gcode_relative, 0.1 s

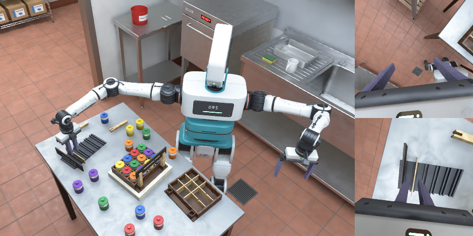R 261 -747 65, 0 0 -100, -87 50 0, 26. L 432 378 249, 0 0 -100, -1 -100 0, 128. Base. Camera 1325 -121 1406, -72 -4 -69, -9 100 4

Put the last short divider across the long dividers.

T1 G91 G1 X-0.1 Y0.0 Z-5.0
